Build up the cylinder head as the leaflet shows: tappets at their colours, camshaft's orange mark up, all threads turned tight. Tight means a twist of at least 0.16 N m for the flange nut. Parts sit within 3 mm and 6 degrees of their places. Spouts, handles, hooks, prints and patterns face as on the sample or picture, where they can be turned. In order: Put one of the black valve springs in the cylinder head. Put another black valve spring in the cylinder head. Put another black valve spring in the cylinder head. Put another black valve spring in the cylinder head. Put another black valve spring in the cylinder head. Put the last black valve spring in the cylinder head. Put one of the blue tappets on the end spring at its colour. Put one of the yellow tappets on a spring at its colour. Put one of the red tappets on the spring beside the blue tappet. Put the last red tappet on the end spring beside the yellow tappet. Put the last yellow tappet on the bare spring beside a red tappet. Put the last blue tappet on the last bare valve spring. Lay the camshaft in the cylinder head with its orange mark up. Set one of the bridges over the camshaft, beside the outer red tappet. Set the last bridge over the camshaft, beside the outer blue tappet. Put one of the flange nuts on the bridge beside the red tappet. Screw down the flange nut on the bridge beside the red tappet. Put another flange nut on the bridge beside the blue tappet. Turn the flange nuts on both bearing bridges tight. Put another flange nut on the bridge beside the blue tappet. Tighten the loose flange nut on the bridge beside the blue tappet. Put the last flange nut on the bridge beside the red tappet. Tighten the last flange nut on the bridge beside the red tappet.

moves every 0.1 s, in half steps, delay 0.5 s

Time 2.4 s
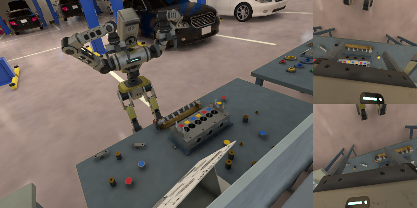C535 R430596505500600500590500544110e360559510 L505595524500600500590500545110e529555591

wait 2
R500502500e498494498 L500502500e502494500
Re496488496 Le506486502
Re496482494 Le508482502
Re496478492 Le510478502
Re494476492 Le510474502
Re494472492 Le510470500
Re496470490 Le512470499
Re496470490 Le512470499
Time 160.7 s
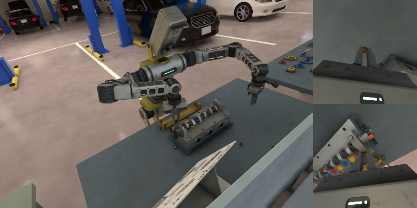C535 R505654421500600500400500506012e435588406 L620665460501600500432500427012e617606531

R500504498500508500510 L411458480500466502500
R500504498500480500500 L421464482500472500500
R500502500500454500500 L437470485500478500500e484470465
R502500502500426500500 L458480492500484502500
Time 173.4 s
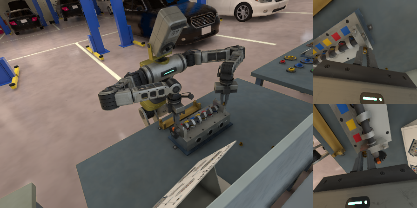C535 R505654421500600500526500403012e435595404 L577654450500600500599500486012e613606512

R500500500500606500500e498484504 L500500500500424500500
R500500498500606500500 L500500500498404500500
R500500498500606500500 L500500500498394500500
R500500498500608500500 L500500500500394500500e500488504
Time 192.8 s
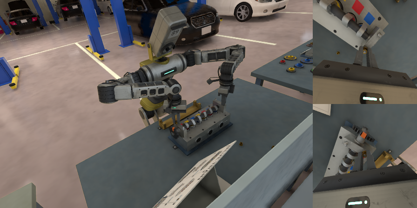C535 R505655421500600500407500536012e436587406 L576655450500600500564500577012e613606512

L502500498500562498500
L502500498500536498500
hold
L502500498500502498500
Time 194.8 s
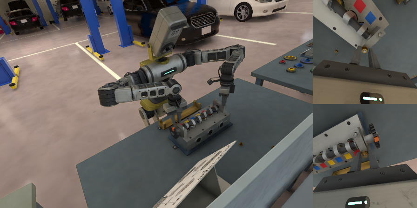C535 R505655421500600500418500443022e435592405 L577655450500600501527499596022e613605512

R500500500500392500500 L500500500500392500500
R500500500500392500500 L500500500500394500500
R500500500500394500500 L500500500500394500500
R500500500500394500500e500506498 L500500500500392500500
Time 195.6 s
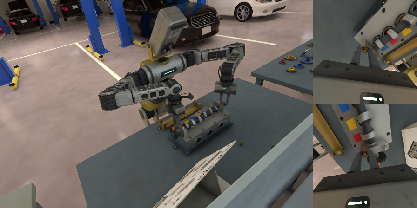C535 R505655421500600500560500420022e435597403 L577655450500600500403500523022e613602513

R500500500500392500500e500504500 L500500500500392500500
R500500500500392500500 L500500500500394500500
R500500500500392500500 L500500500500394500500
R500500500500396500500 L498500500500396500500e498486502
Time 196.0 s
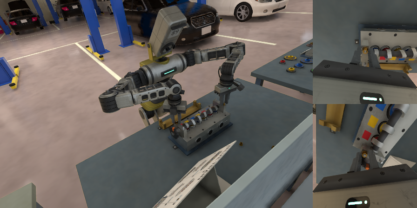C535 R505655421500600500599500488022e435599403 L577655450500600500416500446022e613600513

R500500500500416500500 L500500500500414500500
R500500500500440500500 L500498500500438500500
R500500500500468500500 L500500500500468500500
R500500500 L500500500500490500500
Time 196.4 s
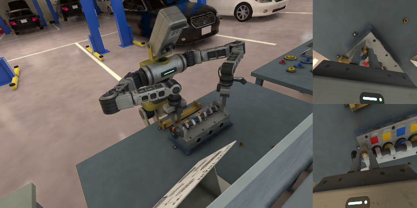C535 R505655421501600500577500564022e435601403 L577655450501600500481501402022e612599513

R500500500500498500500
R500500500500500500478 L500500500500500500478
hold
hold
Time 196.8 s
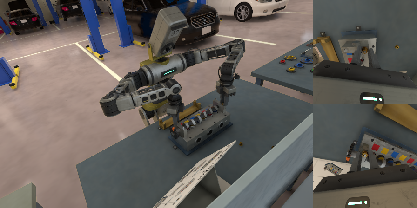C535 R505655421500600500532500595022e435602402 L577655450500600500537500407022e612597513

hold
hold
hold
R500500500500522500500e500488502 L500500500500522500500
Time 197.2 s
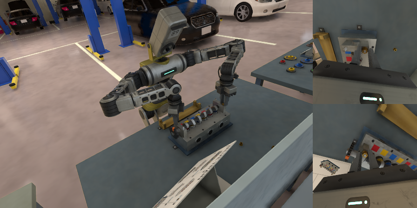C535 R505655421501600500530500595013e435602402 L577655450500600501538500408012e612597513

R500500500500546500500 L500500500500548500500
R500500500500566500500 L500500500500566500500
R500500500500578500500 L500500500500578500500
R500500500500584500500 L500500500500584500500
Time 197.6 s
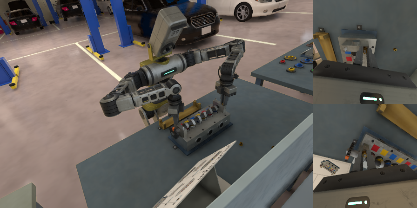C535 R505655421501600500530500595012e435602402 L577655450500600500538500408012e612597513

R500500500500584500500 L500500500500584500500
R500500500500584500500e500490502 L500500502500584500500
R500500500500586500500 L500500502500586500500e500498502
R500500500500586500500 L500500502500586500500
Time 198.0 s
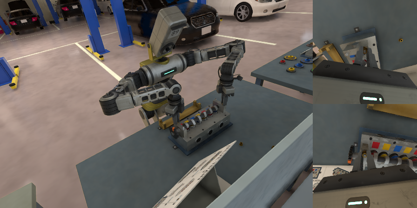C535 R505655421501600500569500572012e435601403 L577655450500600500493500400012e612598513

R500500500500584500500 L500500502500584500500
R500500500502584500500 L500500502500584500500
R500500500502586500500e500492502 L500500502500586500500
R500500500500586500500 L502500502502586500500
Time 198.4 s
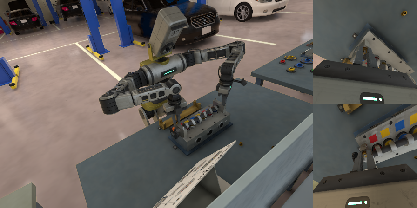C535 R505655421500600500599500517012e435599403 L577655450500600500435500424012e612600513

R500500500500584500500 L502500502502584500500
R500500500500584500500e500492502 L502500502500584500500
R500500500500586500500 L502500502500586500500
R500500500500586500500 L502500502502586500500
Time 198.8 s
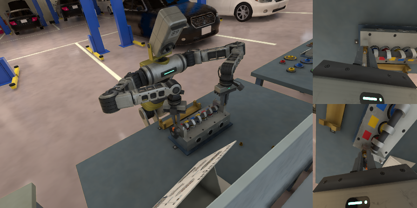C535 R505655421500600500589500455012e435598403 L577655450500600500402500478012e613601513

R500500500500584500500e500488504 L502500502502584498500e502500500
R500500500500584500500 L502500502500584498500
R502500500500586500500 L502500502500584500500
R502500500500586500500 L504500502502584500500
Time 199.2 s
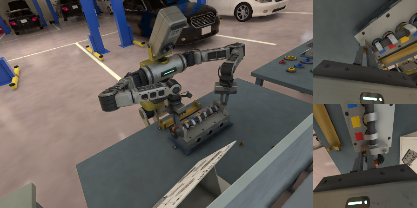C535 R505655421500600500544500410012e435596403 L576655450500600500409500541012e613603512

R502500498500584500500e502486504 L504500502500586498500
R500500498500584500500 L504500502500586498500
R500502498500586500500 L504500502502584500500e500498500
R500502498500586500500 L504500502502584500500
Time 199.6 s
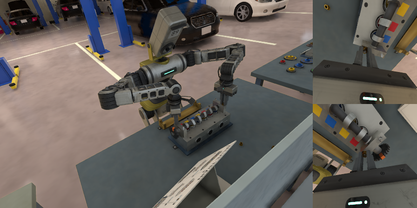C535 R505655421500600500482500402012e435594404 L576655450500600500451500587012e613604512

R500502498500584500500 L504500500500584498500
R500502498500584500500 L504500500500584498500
R500502498500586500500 L504500500500584498500
R500502498500586500500e498488504 L504500500500584498500
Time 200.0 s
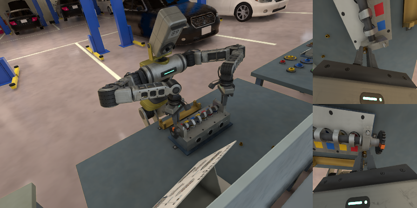C535 R505655421500600500427500432012e436592405 L576655450500600500513500599012e613605512

R500502498500586500500 L504500500500586498500
R500502498500586500500 L504500500500586498500
R500502498500580500500 L502500500500582498500e500500500
R500500500500488500500 L500500500500490500500
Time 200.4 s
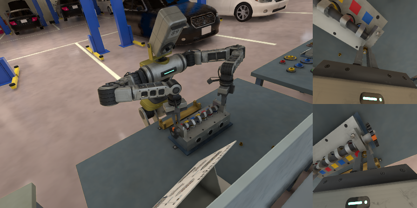C535 R505655421500600500401500489012e436590405 L576655450500600500569500572012e613606512

R500500500500456500500
hold
hold
hold
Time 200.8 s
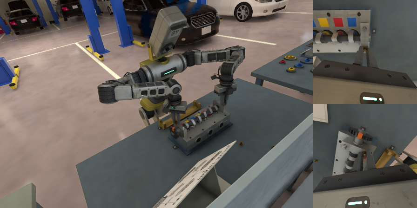C535 R505655421500600500413500549012e436588406 L576655450500600500598500520012e613607512

L500500500500514500500
L500500500500530500500
L500500500500526500500
hold
hold
